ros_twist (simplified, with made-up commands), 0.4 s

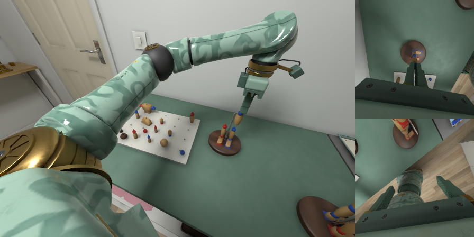R 379 -161 263, 0 0 -100, 0 -100 0, 110. L 596 170 192, -1 -1 -100, -93 -37 1, 5. Base. Head 48 40. Camera 198 63 441, 51 57 -64, 74 -67 0

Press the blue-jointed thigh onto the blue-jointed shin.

right_twist: {linear: {x: 0.000, y: 0.000, z: 0.000}, angular: {x: 0.00, y: 0.00, z: 0.00}}
right_gripper: {position: 0.110}
left_twist: {linear: {x: 0.000, y: -0.001, z: -0.004}, angular: {x: 0.00, y: 0.00, z: 0.00}}
left_gripper: {position: 0.000}
cmd_vel: {linear: {x: 0.000, y: 0.000}, angular: {z: 0.000}}
head: {pan: 0.00, tilt: 0.00}
